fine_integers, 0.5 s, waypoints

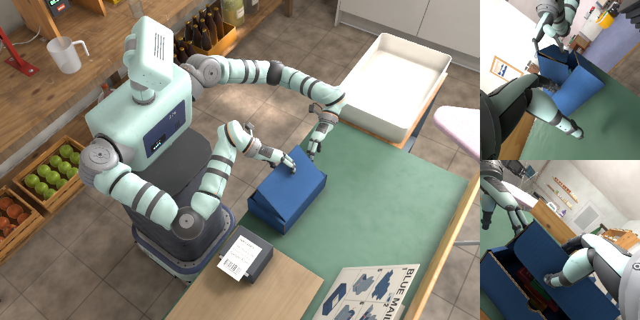R 483 131 128, 38 16 -91, 90 17 40, 48, tips 13 11 105, 17 72 105, 3 70 105. L 515 271 64, 18 -42 -89, -9 90 -44, 81, tips 13 10 103, 17 -85 105, 3 -89 105. Base. Camera 842 -472 1175, -38 43 -82, 80 60 -6
48276,13062,12823,18298,22439,5474,4788,1330,1052,10458,1740,7155,10524,336,7046,10517,51544,27054,6357,-1908,29024,-6563,8060,1299,1031,10333,1746,-8518,10487,334,-8911,10535,0,0,0

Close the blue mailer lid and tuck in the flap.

47436,13183,10223,17505,21747,6380,3639,1319,1415,10413,1773,6843,10514,312,6975,10508,51566,27038,5982,-1950,29093,-6278,6946,1298,1030,10341,1834,-7447,10708,336,-8921,10530,2,-28,-1
